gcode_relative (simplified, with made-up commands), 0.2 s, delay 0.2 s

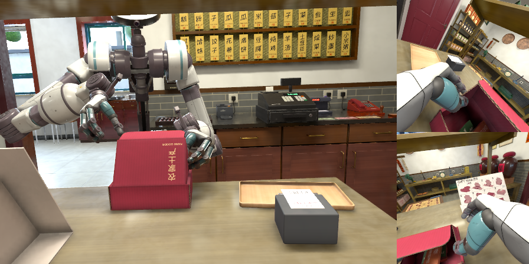R 654 -113 212, 47 45 -76, 76 -64 9, 71, tips 21 12 153, 30 104 154, 5 103 154. L 733 134 117, 72 -55 -42, -60 -80 1, 0, tips 22 -47 153, 30 -68 154, 6 -66 154. Base. Camera 1620 1 386, -96 18 -19, 19 98 -4

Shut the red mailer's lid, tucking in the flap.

T1 G91 G1 X6.8 Y9.8 Z5.5 A-4.5 B4.3 C4.7 S70.9
